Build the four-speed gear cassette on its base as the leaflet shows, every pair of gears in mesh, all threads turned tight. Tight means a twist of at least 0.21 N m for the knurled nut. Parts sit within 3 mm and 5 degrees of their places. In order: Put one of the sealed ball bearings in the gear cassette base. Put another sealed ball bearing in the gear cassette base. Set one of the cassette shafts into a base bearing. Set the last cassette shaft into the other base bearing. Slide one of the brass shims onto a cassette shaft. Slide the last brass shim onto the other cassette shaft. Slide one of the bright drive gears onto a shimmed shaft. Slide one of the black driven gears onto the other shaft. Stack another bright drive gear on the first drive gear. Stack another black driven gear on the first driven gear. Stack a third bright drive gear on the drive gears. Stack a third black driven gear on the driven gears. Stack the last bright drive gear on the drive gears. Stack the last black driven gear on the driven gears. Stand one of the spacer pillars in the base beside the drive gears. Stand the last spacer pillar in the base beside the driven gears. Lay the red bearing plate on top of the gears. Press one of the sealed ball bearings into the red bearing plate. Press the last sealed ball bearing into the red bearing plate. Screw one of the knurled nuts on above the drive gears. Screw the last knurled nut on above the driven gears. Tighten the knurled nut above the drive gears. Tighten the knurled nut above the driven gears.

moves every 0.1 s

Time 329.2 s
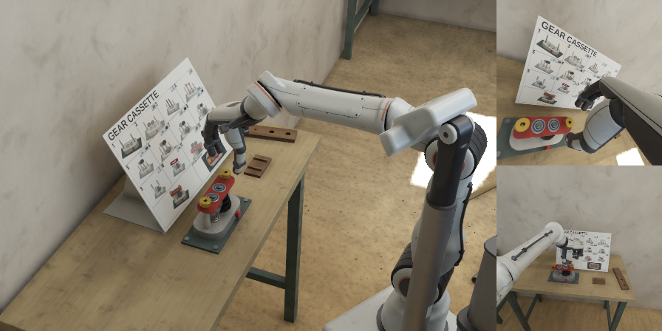C538 R486770601498600503441496580070t521521677i534612678m509612678r486557593l470555585e601705524

R512465496500485500500
R513471495500483500500
R513478495499483500500
R513482496499484500500
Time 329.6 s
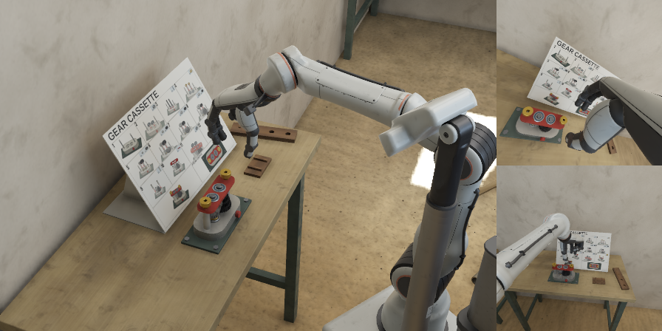C538 R492756598497600502421497561070t521521677i534612678m509612678r486557594l470555585e605706520

R511485496500486500500
R508489497500490500500
R505494499499494500500
R503498500
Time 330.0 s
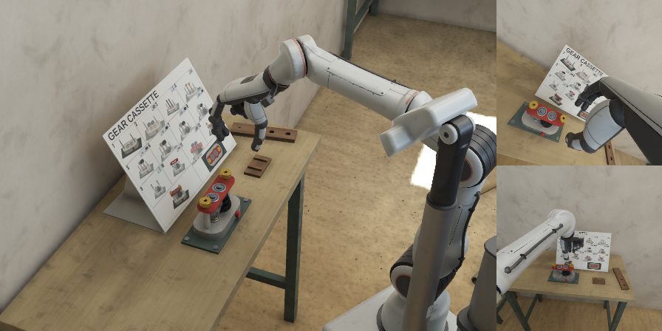C538 R494752597497600502414497550070t521521677i534612678m509612678r486557594l470555585e606706519

hold
hold
hold
hold
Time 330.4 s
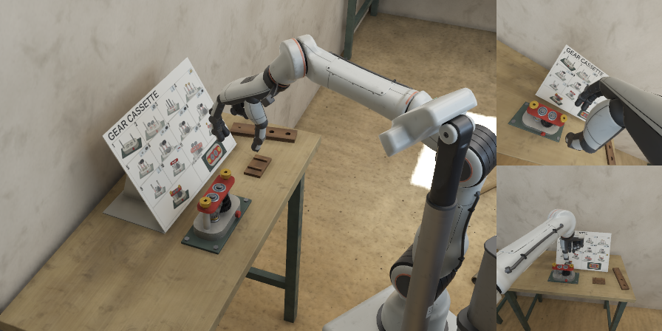C538 R494752597497600501414497550070t521521677i534612678m509612678r486557594l470555585e606706519

hold
hold
hold
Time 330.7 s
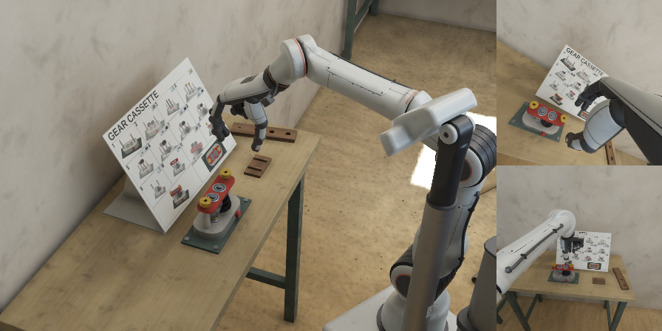C538 R494752597497600501414497550070t521521677i534612678m509612678r486557594l470555585e606706519

hold
R501499500
done
